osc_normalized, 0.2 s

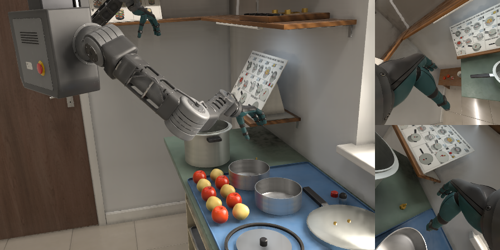R 608 -346 194, 35 -23 -91, 94 13 33, 86, tips 15 -4 125, 21 97 125, 4 97 126, -12 98 122. L 579 264 562, 0 0 -100, -100 0 0, 96, tips 15 12 123, 21 -106 124, 4 -106 125, -13 -107 122. Base. Camera -531 -1239 687, 63 71 -31, 74 -67 -6

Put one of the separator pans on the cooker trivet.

[-0.156, -0.105, -0.106, 0.213, 0.202, -0.321, -0.81, 0.000, 0.000, 0.000, 0.000, 0.000, 0.000, 0.000, 0.000, 0.000, 0.000, 0.000, 0.000, 0.000, 0.000, 0.000, 0.000, 0.000, 0.000, -1.00, 0.000, 0.000, 0.000, 0.000, 0.000, 0.000, 0.000, 0.000, 0.000, 0.000, 0.000, 0.000, 0.000, 0.000, 0.000]
